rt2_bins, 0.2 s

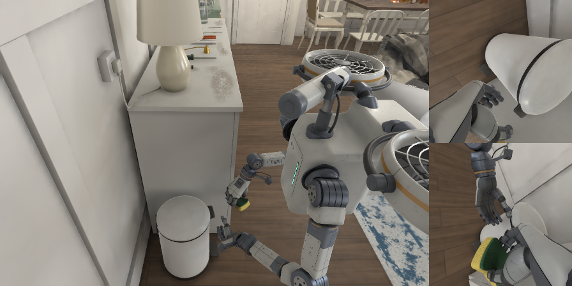R 243 -157 399, -3 -15 -99, 74 66 -12, 42, tips 16 12 125, 21 70 126, 4 68 126, -13 64 123, -27 64 109. L 323 -60 364, 33 -94 -3, -17 -9 98, 50, tips 15 -15 125, 21 -79 125, 4 -79 125, -12 -80 122, -27 -82 109. Camera 384 665 1360, -2 -80 -60, -100 2 2

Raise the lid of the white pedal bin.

0 128 128 128 128 128 128 184 128 128 128 128 128 128 128 128 128 128 128 128 128 128 128 139 104 129 128 125 127 123 128 128 128 128 128 128 128 128 128 128 128 128 128 128 128
